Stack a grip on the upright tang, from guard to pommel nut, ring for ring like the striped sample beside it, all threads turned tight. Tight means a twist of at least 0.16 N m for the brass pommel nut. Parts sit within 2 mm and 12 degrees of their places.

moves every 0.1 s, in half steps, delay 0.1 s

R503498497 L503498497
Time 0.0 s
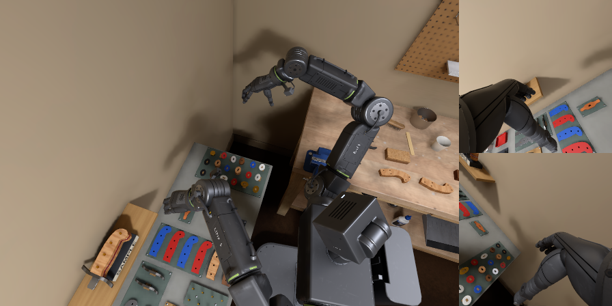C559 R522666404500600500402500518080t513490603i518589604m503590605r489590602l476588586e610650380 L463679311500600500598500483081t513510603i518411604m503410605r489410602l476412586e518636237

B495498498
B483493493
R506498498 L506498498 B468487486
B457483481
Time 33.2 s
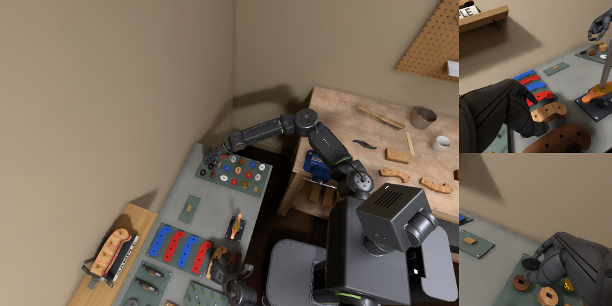C559 R474756385482591462406496534013t512522604i513558605m505537554r492534549l482535544e576699406 L490756281510592539593505464024t513486604i513436606m506464562r492466555l482467550e523691186

R556426373e513464502
R555428371
R557432368r500501500
R557434368
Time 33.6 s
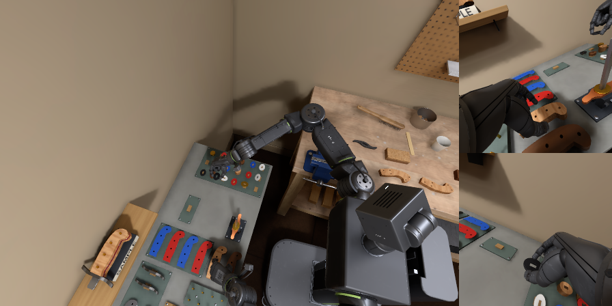C559 R483745366483591461406496534013t512522604i513558605m505538553r492535547l482535543e580693408 L490756281510592539593505464024t513486604i513436606m506464562r492466555l482467550e523691186

R558438368499498498500
R558442366e465466479
R559448363e454462472
R559454363e443460463
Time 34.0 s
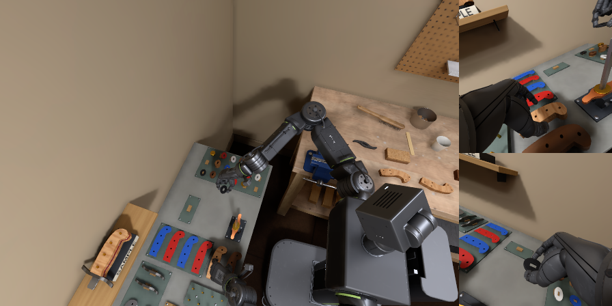C559 R491736346483591461406497533013t512522604i513558605m505538553r492536547l482535543e577689406 L490756281510592539593505464024t513486604i513436606m506464562r492466555l482467550e523691186

R558464366e437462458
R552482382e437472456
R543498406e444482460
R530506439
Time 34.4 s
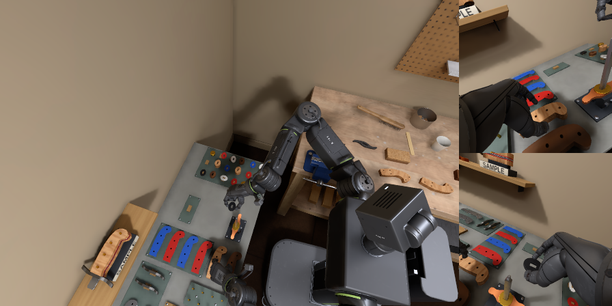C559 R500730326483591461406497533013t512522604i513558605m505538553r492536547l482535543e569683400 L489756280510592539593505464024t513486604i513436606m506464562r492466555l482467550e523691186

hold
hold
hold
hold
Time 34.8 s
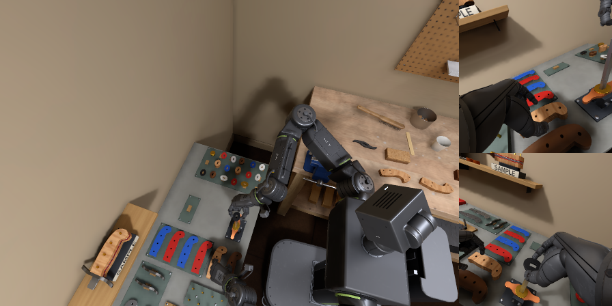C559 R503731318484591461406497533013t512522604i513558605m505538553r492536547l482535543e564682396 L489756280510592539593505464024t513486604i513436606m506464562r492466555l482467550e523691186

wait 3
R502500501
hold
hold
R502502501
R502504501500502500500
R502510501
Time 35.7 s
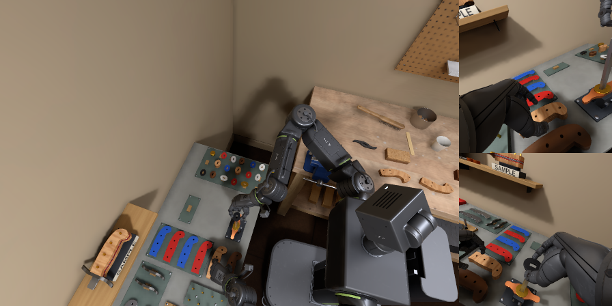C559 R503731318484591461406497533013t512522604i513558605m505538553r492536547l482535543e564682396 L489756280510592539593505464024t513486604i513436606m506464562r492466555l482467550e523691186

R502514499
R502520499
R502526499
R502536499
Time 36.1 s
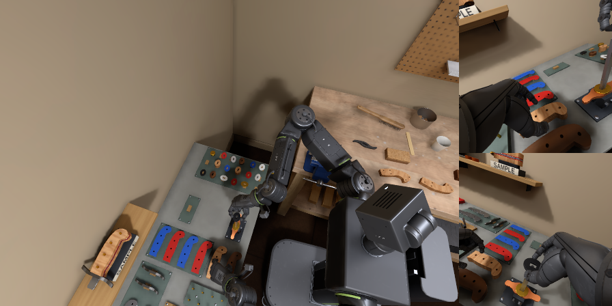C559 R503733318483591461406497534013t512522604i513558605m505538553r492536547l482535543e563683396 L489756280510592539593505464024t513486604i513436606m506464562r492466555l482467550e523691186

R502550501
R502572501e488540502
R502592501e482554495
R502608499e482566497
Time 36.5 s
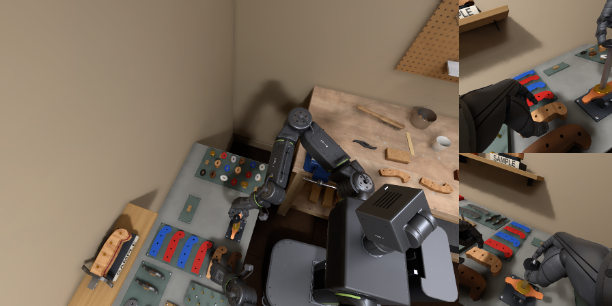C559 R503740319483591461406497534013t512522604i513558605m505538553r492536547l482535543e562688396 L489756280510592539593505464024t513486604i513436606m506464562r492466555l482467550e523691186

R504612499e481568493
R504602501e485564492
R504580501t502511497i501490497e488548495
R504558501t500504499i500496499
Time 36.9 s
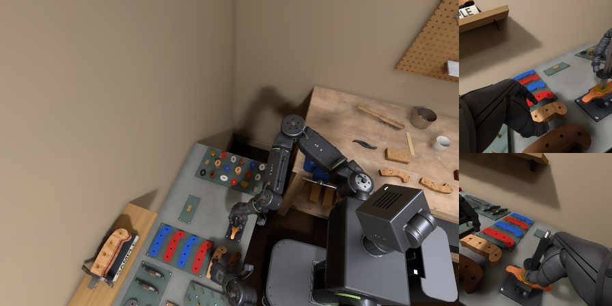C559 R503756318484591461406497534013t513522604i513558605m505538553r492536547l482535543e559697396 L489756280510592539593505464024t513486604i513436606m506464562r492466555l482467550e523691186

R504540499t500499500i500501500
R502522499
Rt500498500i501502500
Rt500498500i500502500
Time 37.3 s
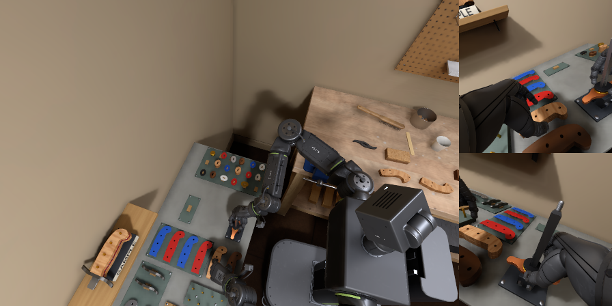C559 R503764318483591461406497534016t513520604i513560605m505538553r492536547l482535543e558702395 L489756280510592539593505464024t513486604i513436606m506464562r492466555l482467550e523692186

Rt500494500i500504500m500500501r500500501l500500501
Rt500495500m500499505r500499504
Rm500500505r500499503l501498504
R503498503m500500505r500499506l501497504
